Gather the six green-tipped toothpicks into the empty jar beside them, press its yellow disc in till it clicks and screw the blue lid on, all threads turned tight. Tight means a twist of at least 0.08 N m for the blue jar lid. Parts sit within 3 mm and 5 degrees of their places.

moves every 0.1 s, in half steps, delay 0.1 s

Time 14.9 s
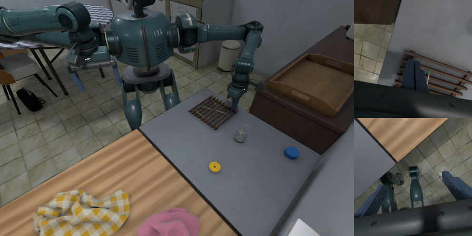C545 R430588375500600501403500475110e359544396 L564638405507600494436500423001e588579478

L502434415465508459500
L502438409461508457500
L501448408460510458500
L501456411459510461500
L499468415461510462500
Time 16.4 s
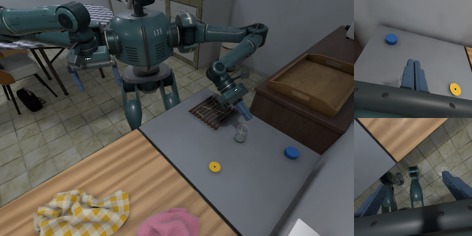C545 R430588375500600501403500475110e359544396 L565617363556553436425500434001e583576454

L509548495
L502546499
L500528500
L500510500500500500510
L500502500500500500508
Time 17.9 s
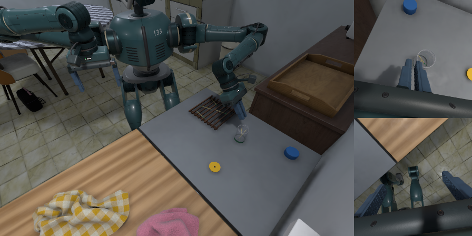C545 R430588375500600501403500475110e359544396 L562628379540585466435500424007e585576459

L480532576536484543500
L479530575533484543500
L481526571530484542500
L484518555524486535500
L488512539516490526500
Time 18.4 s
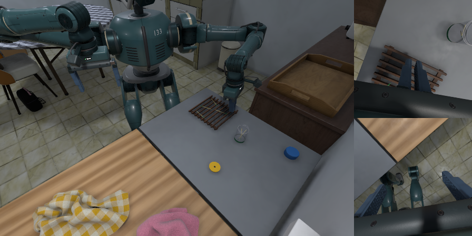C545 R430588375500600501403500475110e359544396 L557635398506600496447500415007e587578468

L494506521509496514500
hold
hold
hold
L494526502
L488548505e499504498
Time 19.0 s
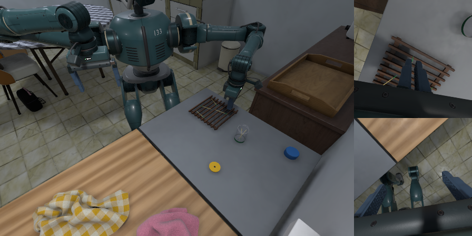C545 R430588375500600501403500475110e359544396 L556636401500600500449500414007e587579469

L488550505
L493538504
L497524503
L498508501501500502493
L500502500
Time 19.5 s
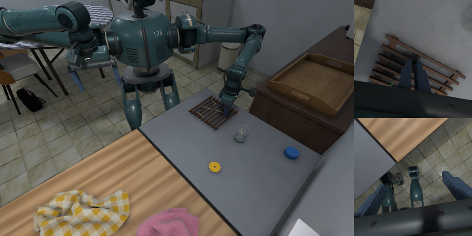C545 R430588375500600500403500475110e359545396 L554646402501600500449500414007e587580468

hold
hold
L502498499499500498500
L505474496496502493500
L507446486491504486500
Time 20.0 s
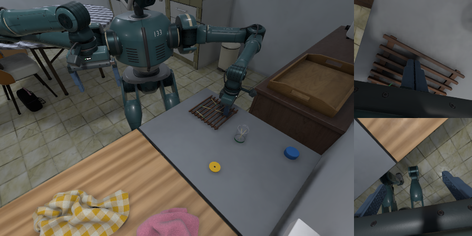C545 R430588375500600501403500475110e359545396 L554646401501600500449500414001e587580468

L513430463483510473500
L520428439474514459500
L521434428468516456500
L521440425466518456500
L522448424463518456500
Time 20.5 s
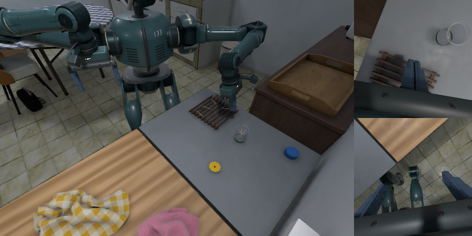C545 R430588375500600501403500475110e360545396 L559627388530592477439500421001e586575461

L520456424464516457500e491486471
L516466426464516460500
L515474430462516464500
L511482444467514470500
L506488461476510478500
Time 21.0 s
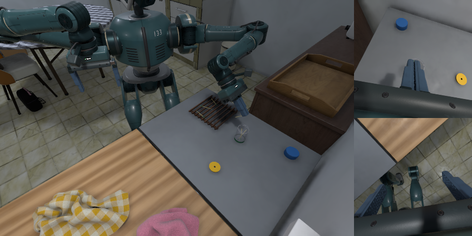C545 R430588375500600501403500475110e359544396 L564617368554562443428500431001e584574455

L503494479488506489500
hold
hold
hold
hold
hold
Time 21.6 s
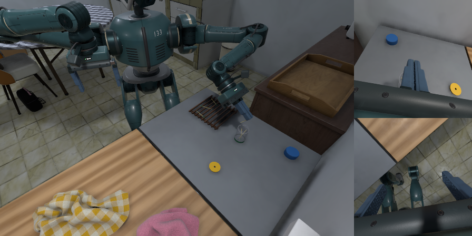C545 R430588375500600501403500475110e359544396 L564616364556553437425500434001e583575454

L506520495
L511540488
L508550491
L503546497
L500528500
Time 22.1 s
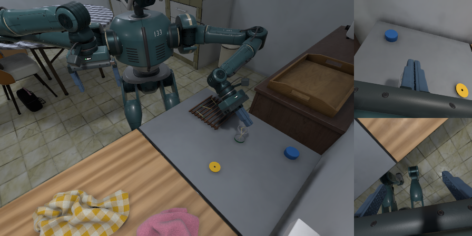C545 R430588375500600501403500475110e359544396 L566625362556553437425500434001e583579453

L500508500500500500510
L500502500500498500508
hold
L500500500
L498496501501500502500
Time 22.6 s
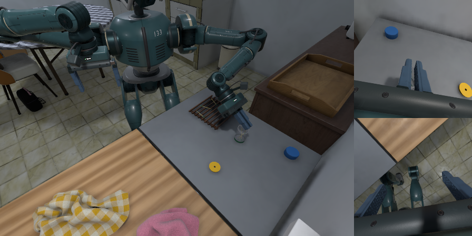C545 R430588375500600501403500475110e359544396 L566627362557553437426500433007e583579452

L492480506506502508500
L483470514514504514500
L460488533526506522500
L439516551537506529500
L428530558543508532500e497482497
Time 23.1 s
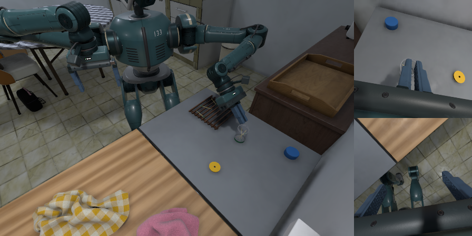C545 R430588375500600501403500475110e359544396 L558624369544572447423500436007e583576454

L424534561545508535500
L425532563545508535500
L425530563544508534500
L426530564545508532500
L431526561544508531500
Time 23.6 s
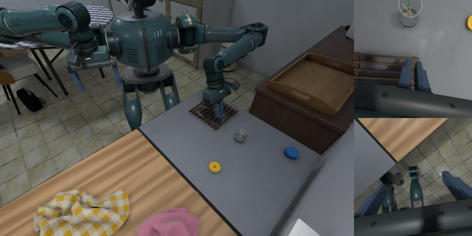C545 R430588375500600501403500475110e360545396 L537633386514597480418500442007e582574451

L443520550536506525500
L460514533527504517500
L480508517515502508500
hold
hold
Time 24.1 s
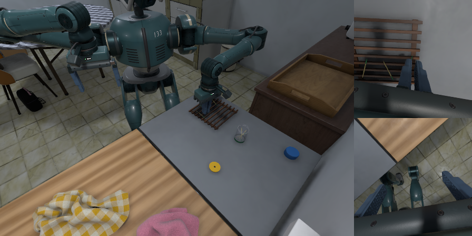C545 R430588375500600501403500475110e360545396 L528636394500600500416500445007e581576447

L500500500
L498504501
L497524505500496500500
L496544508498492501500
L496548508
L497540505500498500500e502510499
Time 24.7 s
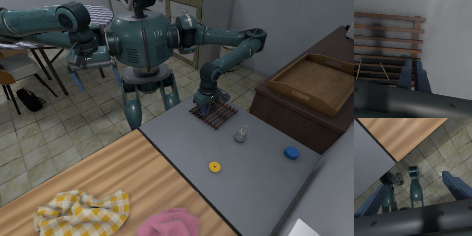C545 R430588375500600501403500475110e360545396 L527643395500600500418500442007e581579448

L498524501500498500500
L500508500500498500493
L501502502500500500500
hold
hold
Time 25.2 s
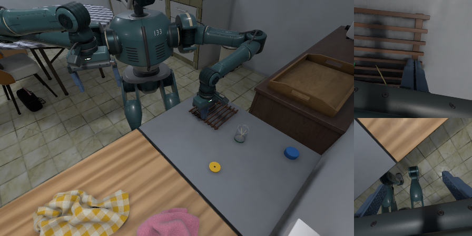C545 R430588375500600501403500475110e359544396 L527646396500600500419500441001e581579447

L502496499
L505474496495500497500
L513446487487498490500
L537432466473496481500
L560428447462494470500
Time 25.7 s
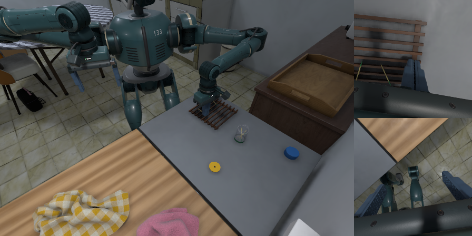C545 R430588375500600501403500475110e359544396 L531636392508599489420500440001e582576449

L574432438456494466500
L574438436456494466500
L574448436455494465500e503484516
L574458436456494463500e503494510
L574466438456494463500e502504506
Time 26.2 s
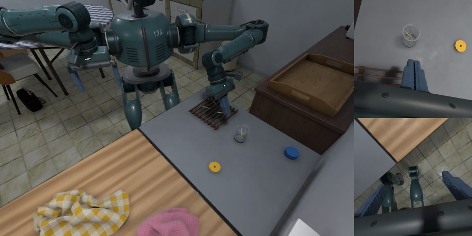C545 R430588375500600501403500475110e359545396 L551621375539579453423500436001e583572454

L571472441458494465500e503508503
L555480454466496471500e502514499
L538488468478498480500
L520494483488500489500
L506500495496500495500
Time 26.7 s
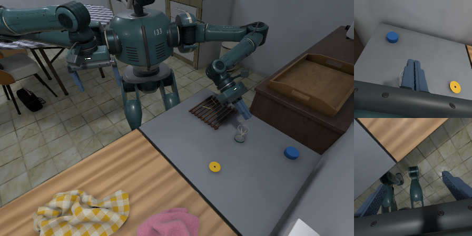C545 R430588375500600501403500475110e359544396 L564616364556554437425500433001e583574454

hold
hold
L505522493
L510542487
L509550489
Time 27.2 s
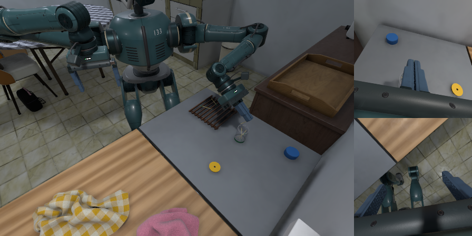C545 R430588375500600501403500475110e359544396 L565620363557553437425500433001e583576453

L503546497498500501500
L498528501
L500510500500500500510
L500500500500500500508
hold
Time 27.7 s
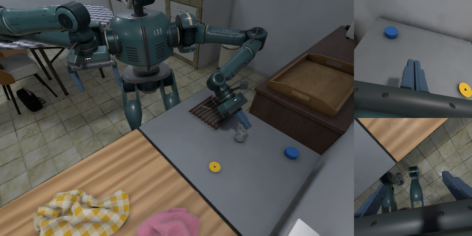C545 R430588375500600501403500475110e359544396 L566627362557553437426500433007e583578452

hold
L498496501501500502500
L495482509508504506500
L489470525516508513500
L478488555529512522500
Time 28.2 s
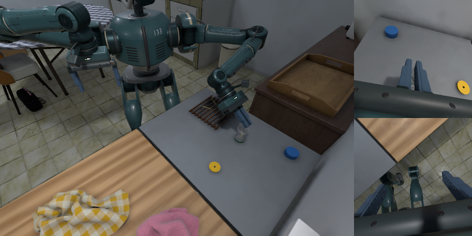C545 R430588375500600501403500475110e359544396 L565623365552559438424500435007e584576455

L467516585540516529500
L461530600544520531500
L460534604545520532500
L460534604548518530500
L460530604549518527500
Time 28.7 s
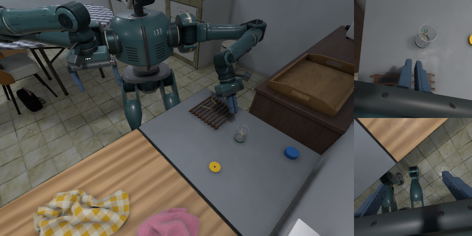C545 R430588375500600501403500475110e359544396 L554630391522590463414500449007e588576472

L462528605549518524500
L464528603549518524500
L471522584539514519500
L480514561529510512500
L490508532518506506500
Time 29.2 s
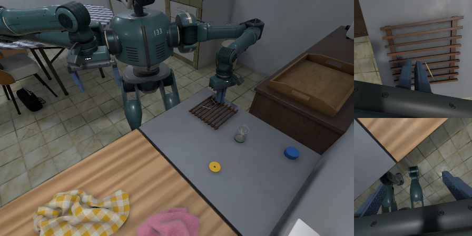C545 R430588375500600501403500475110e359544396 L546635414500600497407499462007e588578478

hold
hold
L501500502
L500504503
L498524507
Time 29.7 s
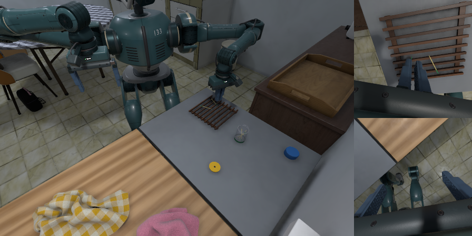C545 R430588375500600501403500475110e359544396 L546636416500600500407500463007e588578478

L499544511
L498546510e500504506
L498538507
L498520501
L500508500500500500493
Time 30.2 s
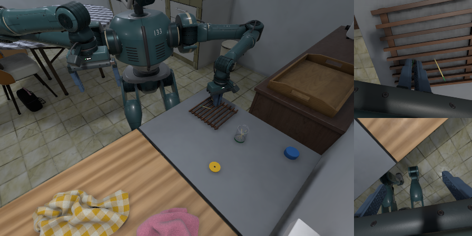C545 R430588375500600501403500475110e359544396 L545646418500600500407500463007e588580479

hold
hold
hold
L500496500497500500500
L502474493493498498500
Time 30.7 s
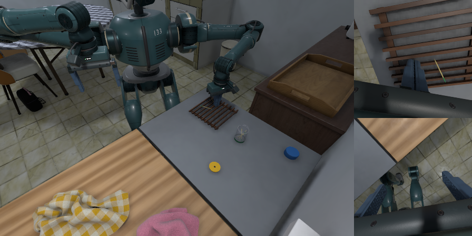C545 R430588375500600501403500475110e359544396 L545646418500600500407500463001e588580479

L509446479485494494500
L519432445470488486500
L529430413458482481500
L535434395453482474500
L537440391451482473500e495480457
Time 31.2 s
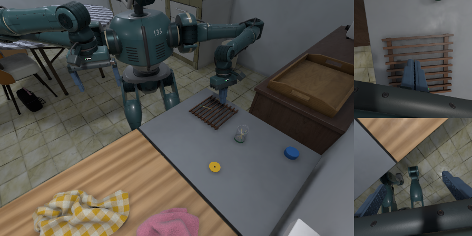C545 R430588375500600501403500475110e359544396 L551629400516594471412500452001e588577476

L538448393450480471500e494478453
L539454391450480469500
L539466394453482469500
L537476401457482468500
L528480422466486471500
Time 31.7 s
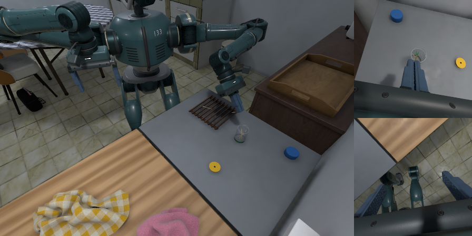C545 R430588375500600500403500475110e359544396 L562618372548565441422500437001e585574460

L519486445475490479500
L512494471487494490500
hold
L500500500499500498500
hold
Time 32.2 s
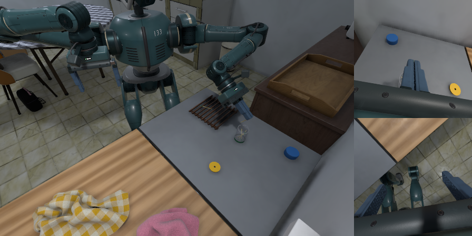C545 R430588375500600501403500475110e359544396 L564615364556553437426500433001e583574454

hold
hold
hold
L508522494
L513542487
L508550491e497510490
